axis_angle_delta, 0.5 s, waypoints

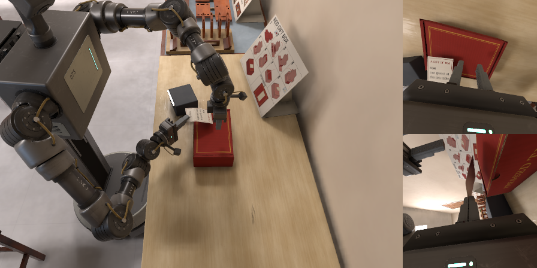R 460 41 131, 60 80 -1, 0 -1 -100, 0. L 594 0 171, 0 0 -100, 11 -99 0, 30. Base. Camera 599 -663 1028, -6 57 -82, 99 10 0

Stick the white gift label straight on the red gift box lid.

right position: 5.9 -6.6 -0.2; rotation: 0.00 0.01 -1.00 6.8; gripper: 0.0
left position: -0.1 0.0 0.0
base: 0.0 0.0 0.0
